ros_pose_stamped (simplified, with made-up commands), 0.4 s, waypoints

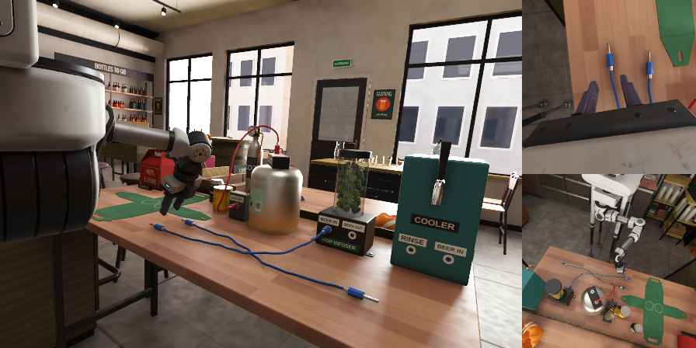R 611 409 87, -5 52 -85, 96 26 11, 40. Camera 202 -344 327, 71 69 -15, 70 -71 6
pose: {position: {x: 0.6109, y: 0.4095, z: 0.0873}, orientation: {x: -0.574, y: -0.772, z: -0.204, w: 0.181}}
gripper: {position: 0.0402}

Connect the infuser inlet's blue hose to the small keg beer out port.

pose: {position: {x: 0.6034, y: 0.4665, z: 0.0789}, orientation: {x: -0.629, y: -0.706, z: -0.217, w: 0.243}}
